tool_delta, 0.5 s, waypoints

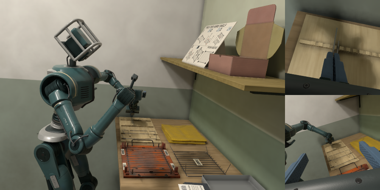R -28 249 1198, 11 9 99, 99 0 -12, 110. L -42 619 1977, -6 76 64, 100 1 8, 2. Base. Camera 691, 2 21 98, 100 -9 0

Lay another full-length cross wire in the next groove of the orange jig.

R500500500 L433531404479500526498 B500500500
